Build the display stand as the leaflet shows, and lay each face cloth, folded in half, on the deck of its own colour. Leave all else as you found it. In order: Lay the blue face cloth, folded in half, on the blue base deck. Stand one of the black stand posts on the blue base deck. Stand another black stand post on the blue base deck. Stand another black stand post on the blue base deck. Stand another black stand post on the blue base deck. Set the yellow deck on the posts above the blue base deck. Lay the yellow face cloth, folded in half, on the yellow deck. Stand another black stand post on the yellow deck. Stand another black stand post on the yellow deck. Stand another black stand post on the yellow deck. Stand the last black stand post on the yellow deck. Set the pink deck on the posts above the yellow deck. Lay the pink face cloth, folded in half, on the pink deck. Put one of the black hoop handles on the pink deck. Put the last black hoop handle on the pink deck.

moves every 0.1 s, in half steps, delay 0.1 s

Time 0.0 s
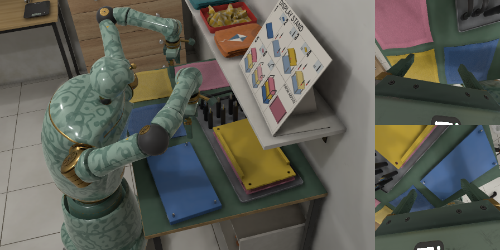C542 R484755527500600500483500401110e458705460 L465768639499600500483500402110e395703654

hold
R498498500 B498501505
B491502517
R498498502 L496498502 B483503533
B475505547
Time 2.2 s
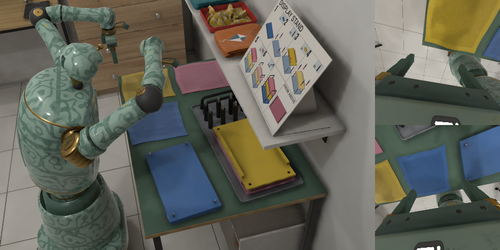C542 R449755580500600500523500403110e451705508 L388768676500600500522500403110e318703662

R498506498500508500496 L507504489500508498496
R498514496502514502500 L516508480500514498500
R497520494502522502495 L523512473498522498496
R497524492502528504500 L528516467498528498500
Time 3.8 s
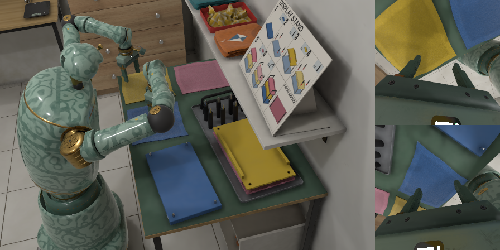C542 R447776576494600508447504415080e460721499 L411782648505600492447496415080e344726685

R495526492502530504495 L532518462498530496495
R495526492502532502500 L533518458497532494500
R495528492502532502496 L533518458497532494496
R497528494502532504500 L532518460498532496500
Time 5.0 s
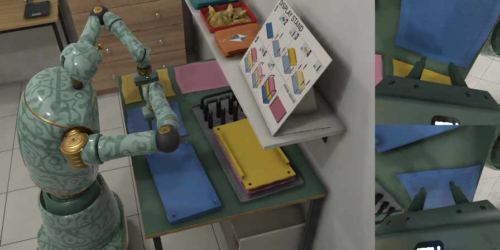C542 R445795571496599516404501471058e464736492 L432795623503599484404499471056e382712678

R498508496500508500500 L509504489500508498500
R498502498500504500500 L503500494500504498500
L500500498
hold
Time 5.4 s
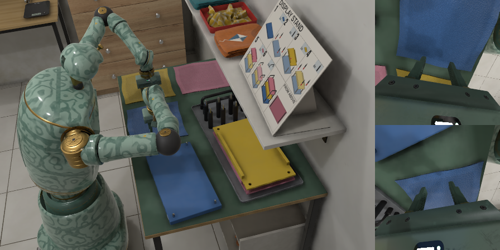C542 R445797571496599517402500479055e464738491 L434797620504598483402500479056e386713677

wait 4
R498498498 L498498500
hold
hold
R500498500
L498498502
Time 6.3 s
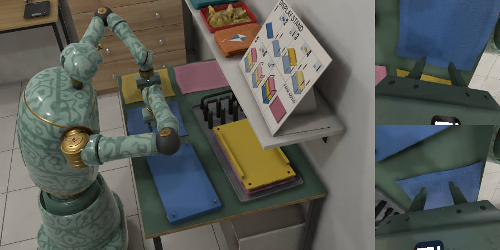C542 R445797571496599517402500479055e464738491 L434797620504598483402500479056e386713677

L499496506500498500500
L500494514502496500500
L498494522504492498500e482490502
L497492530504490498500e474490505
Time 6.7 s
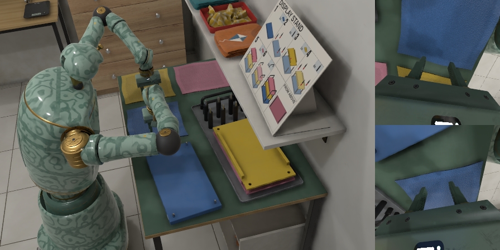C542 R445797571496599517402500479055e464738491 L434796622504599484403500478056e384713678

L496490539504488498500e469494508
L495488545504486498500e463494508
L493488549504484498500e457494509
L490486553504482498500e451498510
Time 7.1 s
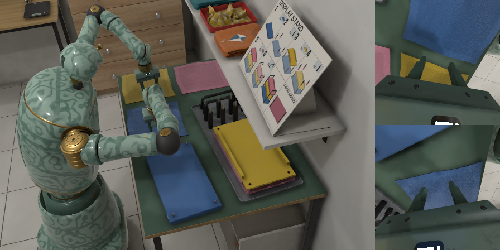C542 R445797571496599517402500479055e464738491 L434794630508599487405503469056e377712679

L486486554504480496500e447502510
L484488552502478496500e447508510
L482490550498478496500e443514510
L479494547496478496500e441522511
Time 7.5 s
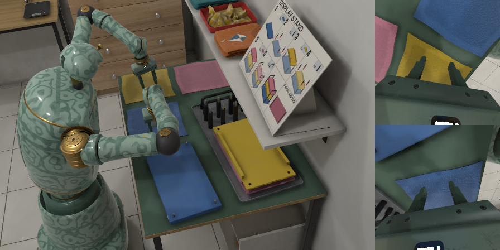C542 R445797571496599517402500479055e464738491 L431791643513599489412506453056e365713682

L478498539496480496500e447528510
L479502531492482497500e451534510
L480506520490484497500e455540509
L483510510488486497500e463546508
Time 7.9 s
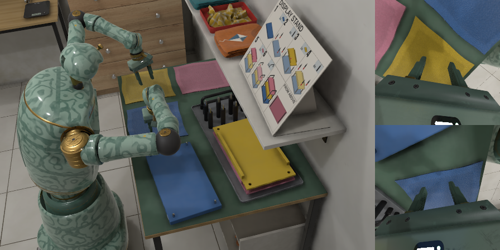C542 R445797571496599517402500479055e464738491 L427791651517598486419506441056e352719685

L488514499486488500500e473554509
L495516489486492500500e485558510
L500516478486498498500e493562509
L504516467484502498500e503560508
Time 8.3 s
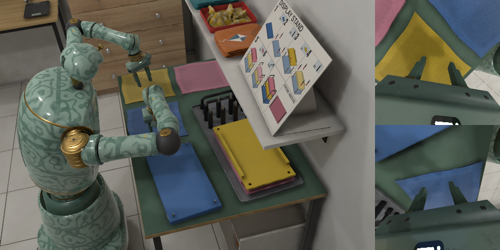C542 R445797571496599517402500479055e464738491 L425795650520595476425500434056e346731687

L509514459486506498500e515558508
L513512454488510499500
L514508450490514499500e535548506
L516508448492516499500e543538503
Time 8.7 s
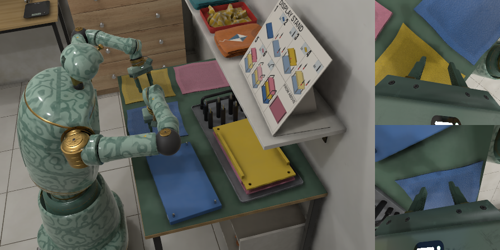C542 R445797571496599517402500479055e464738491 L427798641520592465421493439056e349744688

L518502448496518500500e551528502
L514500448498520500500e554518500
L513498452502520500500e556510498
L511498458506520499500e556504496
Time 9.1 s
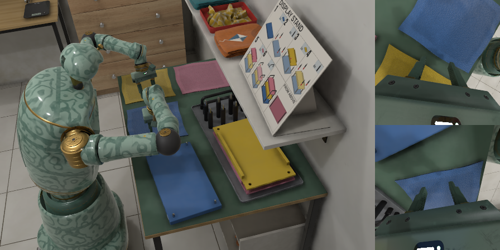C542 R445797571496599517402500479055e464738491 L431799629514591460413492451056e359751689

L510496463508520499500e552494496
L507496469510518501500e552484494
L505496477512518501500e549478492
L504494483512516501500e543476491
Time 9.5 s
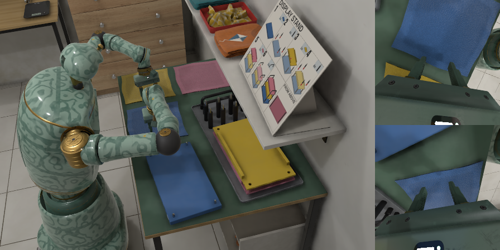C542 R445797571496599517402500479055e464738491 L433798622508593465407495464056e372750688

L505494487514514500500e539474492
L503494492514512500500e533472492
L502496496514510500500e527474493
L502496500512508499500
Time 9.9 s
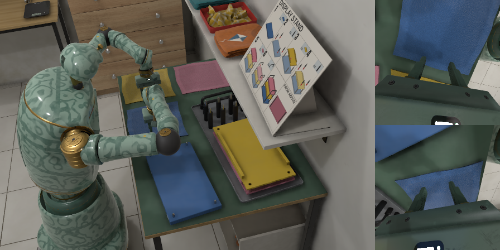C542 R445797571496599517402500479055e464738491 L434797619505597474404497473056e380744686

L502496502510508499500e515476494
L502496502508506501500
L500496502508504499500
hold
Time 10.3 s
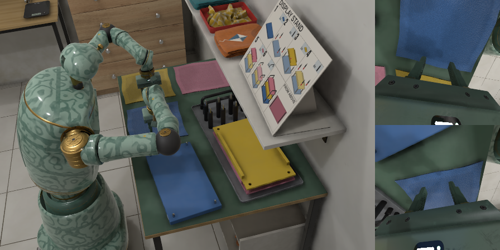C542 R445797571496599517402500479055e464738491 L434797620503598481402499478056e384739685

L500498500502500500500
hold
hold
hold
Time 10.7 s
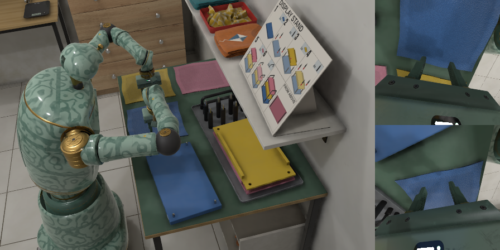C542 R445797571496599517402500479055e464738491 L435797620504598483402500479056e385739684

R498504500 L498504500
R498510498 L498510498
R498516498 L498518498
R498520500 L498522498
R498522500 L498524496
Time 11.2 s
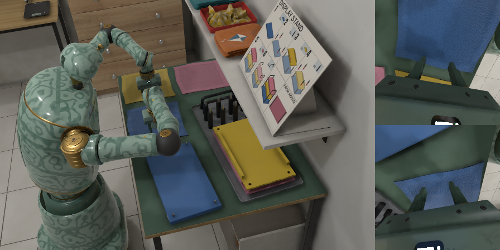C542 R445799571496599517402500479055e464740491 L434799620504598483402500479056e385740684

R496522500 L498524496
R496520498 L498522498e502502500
R498518498 L498520498
R498516498 L498518498
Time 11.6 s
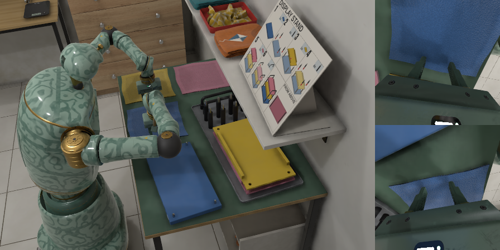C542 R444804571496599517402500479055e464743492 L434804619504598483402500479056e386742684

R498514500 L498516498
R498512500 L498512498
R498508500 L498508500
R500504498 L498504500500500500497
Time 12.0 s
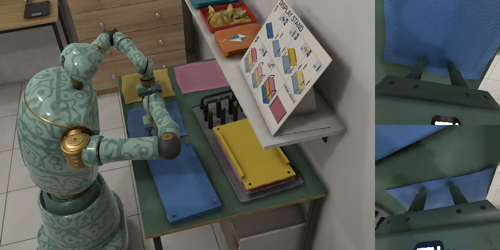C542 R444808571496599517402500479055e464745492 L434809619504598483402500479056e387743684

R500504498 L498504498
L500504500
hold
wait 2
L500504500500500500503
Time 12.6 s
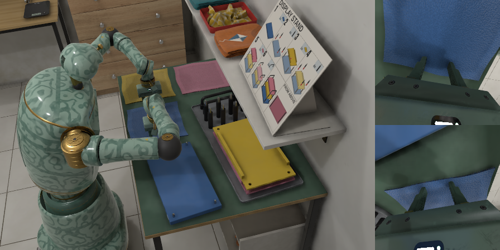C542 R444808571496598517402500479055e464745492 L434809619504598483402500479053e387743684

hold
hold
R498502500500500500494 L498504498500500500493
hold
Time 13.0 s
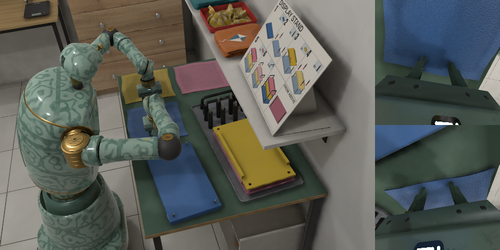C542 R444808571496598517402500479055e464745492 L434809619503598483402500479056e387743684

L500504500
hold
hold
R500504500500500500494 L500504500500500498494
hold
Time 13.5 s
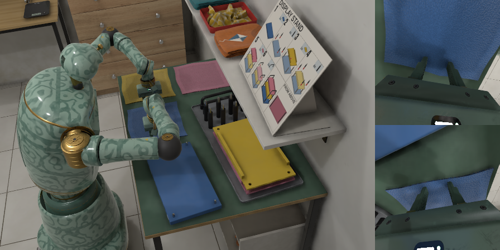C542 R444808571497598517402500479043e464745492 L434809619503598483402500479043e387743684

R500502498500500500497 L500504500500500500500
hold
hold
R500504500500500500496 L500504500500500500493
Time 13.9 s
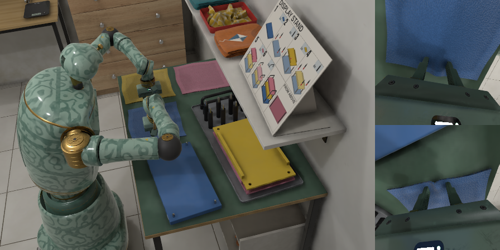C542 R444808571497598517402500479041e464745491 L434809619503598483402500479043e387743684

hold
hold
R500502500500500500494 L500504500500500500494
hold
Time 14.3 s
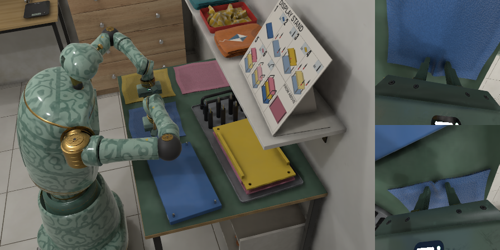C542 R444808571497598517402500479031e464745491 L434809619503598483402500479031e387743684

R500504500500500500497
hold
R500502500498500500496 L500504500500500500493
hold
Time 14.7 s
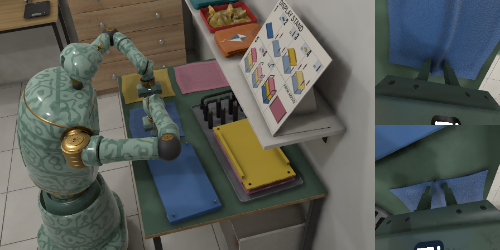C542 R444808571497598517402500479025e464745491 L434809619503598483402500479024e387743684

R500504500500500500500
R500502500500500500493 L500504500500500500494
hold
hold
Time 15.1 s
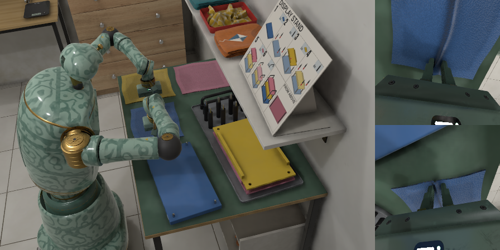C542 R444808571496599517402500479018e464745492 L434809619503598483402500479019e387743684

R500504500500500500494 L500504500500500500493
hold
R500502498500500500495 L498504500500500500496
hold
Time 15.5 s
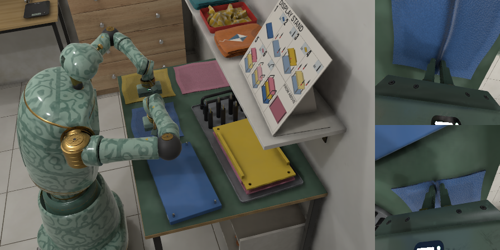C542 R444808571497599517402500479007e464745492 L434809619503598483402500479009e387743684

L500504500500500500497
hold
hold
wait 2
L498504500502500500490
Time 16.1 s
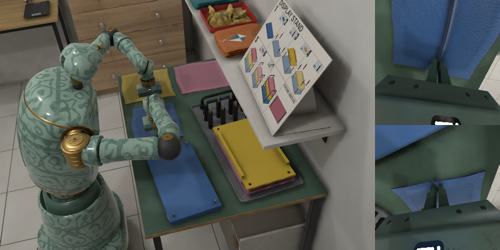C542 R444808571497599517402500479007e464745492 L434809619503598483402500479005e387743684

hold
L500504500500500500500
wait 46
R500498500 L500498500
R500490500 L498492500
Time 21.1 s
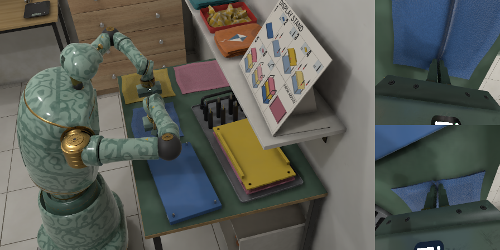C542 R444808571497599517402500479007e464745492 L434809619504598483402500479004e387743684

R500478498500500500495 L498478500
R498466498 L498464500
R498456500 L498456500
R500452500 L498454500
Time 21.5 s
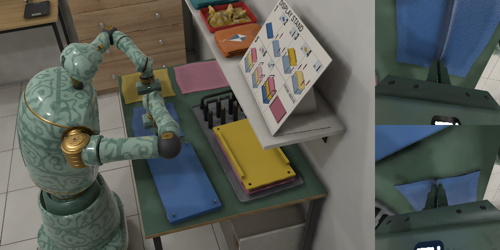C542 R444805571497599517402500479004e464742491 L434805619504598483402500479004e386741684

R500450498 L498452500
R500450498 L500450500
R498450500 L500450500
R498452500 L498450498
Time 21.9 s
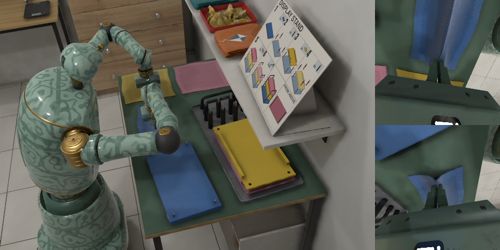C542 R444793571497598517402500479004e464736491 L434794619504598483402500479004e385737684

R500452498 L500450498
R502452496 L502450496
R505452487 L505454489
R512454479 L510456479
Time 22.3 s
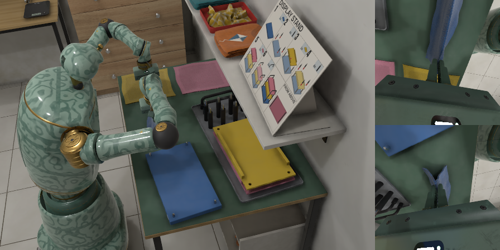C542 R444783570497599517402500479004e463729490 L434784619504598483402500479004e385731683

R517458470 L517458470
R522460461500498500500 L522460461
R525462457 L523462457500498500500
R525466455 L523464455
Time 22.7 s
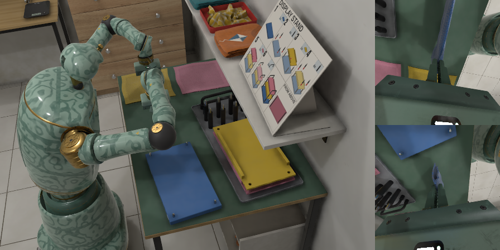C542 R448772564497598517402500478004e461724483 L438773612503599483402500479004e392725679

R525474453498498500500 L525472453500498498500
R526482449 L524482449e540474463
R528492445500498500500 L524492443498498500500e542478461
R529498440500496500500 L525498439498496500500
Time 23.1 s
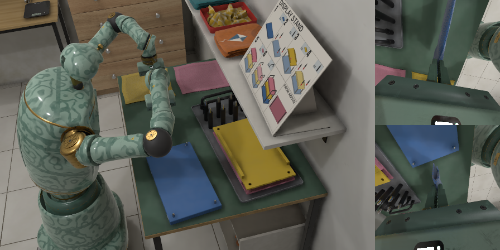C542 R454766554496599517403500477004e458722472 L443768602504599484403500477004e402718671

R529502438 L525500439
R529502438498498500500 L525502439500498498500
R529500440 L523502439500498498500
R529500440500498500500 L523502439500496498500
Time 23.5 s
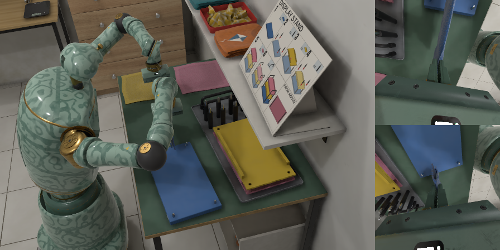C542 R461767540495598517403500475004e454723460 L449767588504599483403500475004e412715661

R529502440500496500500 L525502439
R529502440 L525502439498498500500
R529502440498498498500 L526502441498498500500
R529500440498496498500 L525502439500496498500
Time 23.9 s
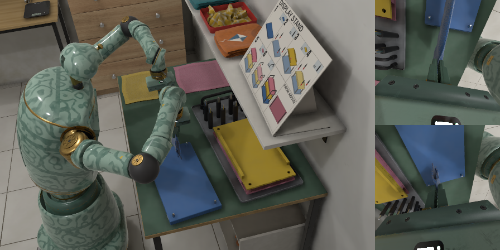C542 R468767527495598517404500473004e448725450 L455768575504599483404500473004e420714649

R529500440 L525500439500496498500
R529500440 L525500439
R529502440500498500500 L526502441500498500500
R529502440498496500500 L526502441500496498500
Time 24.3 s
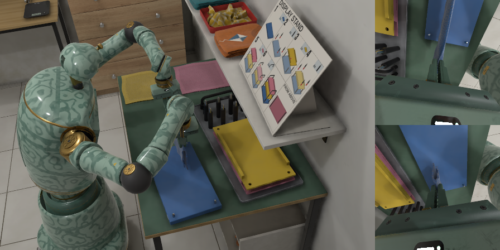C542 R475767514495598517404500472004e443727442 L461768561504599484404500472004e427714635

R527500441 L524502441
R527500441500498500500 L524502441
R528500443500496500500 L524502443498496500500
R526502447 L522500447
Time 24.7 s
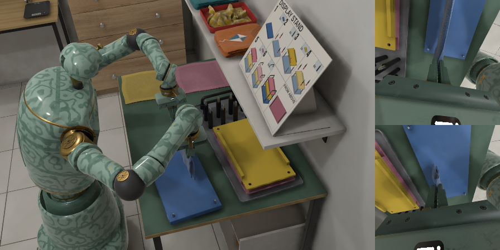C542 R481768502495598517405500470004e438728437 L466769549505599484405500470004e431715621

R523500455 L521500453500498498500
R518500462498498498500 L516500462500498498500
R513500470 L513500470
R511500477 L509502477
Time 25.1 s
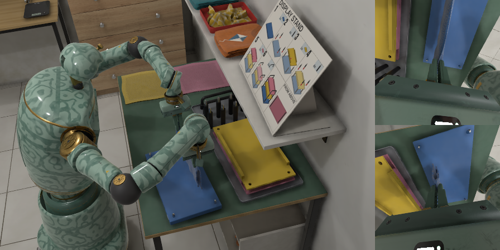C542 R486768491494598517405500469004e436729435 L470769538505599484405500468004e432717609

R508500483 L506502485500498500500
R503498492 L503500492
R500498496
L500498502
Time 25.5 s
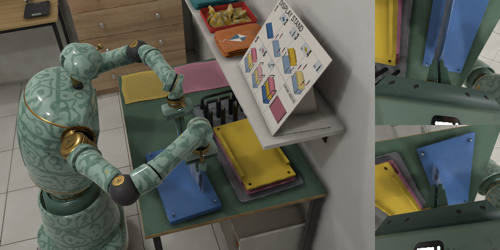C542 R489769487495599516405500468004e435729434 L473769533505598484405500468004e432718604

L500498502
hold
hold
hold
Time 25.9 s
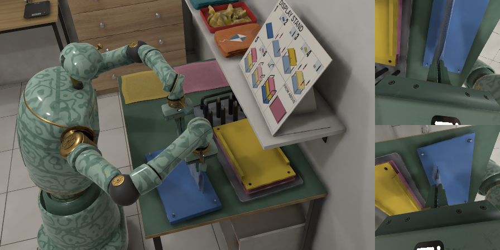C542 R489769486495599516405500468004e435729434 L473769533505598483405500468004e432718604

hold
hold
hold
hold
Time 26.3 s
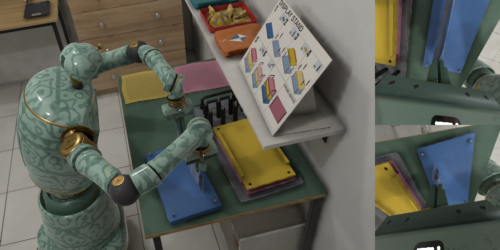C542 R489769486495599516405500468004e435729434 L473769533505598483405500468004e432718604

hold
hold
hold
hold
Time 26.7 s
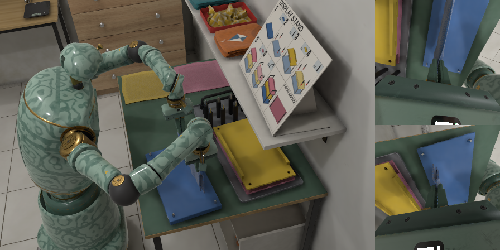C542 R489769486495599516405500468004e435729434 L473769533505598483405500468004e432718604

R500500502 L500500502
R504502502 L504504502
R508508503 L508508503
R511514505 L511512505
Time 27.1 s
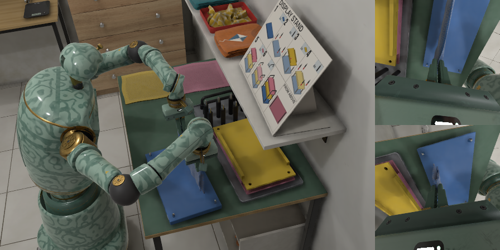C542 R489769487495599516405500468004e436729434 L473770533505598483405500467004e433718604

R515516504 L513514505
R515516504 L513516505e502506498
R508518501500498498500 L508518503502500498500
R500518500502498496500 L502520502502500496500
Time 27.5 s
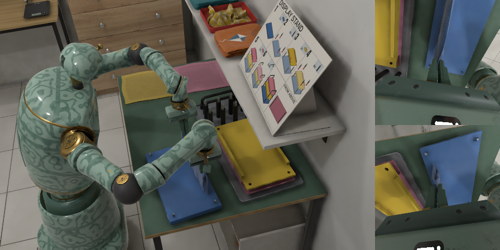C542 R493773488494599516405500468004e438730436 L476773534505598483405499467004e433720603

R492518497503500494500 L492520499501500494500
R487520495503500494500 L488520497503500492500
R485520496501500492500 L485520496503500492500
R485520496501500492500 L483518496501498494500
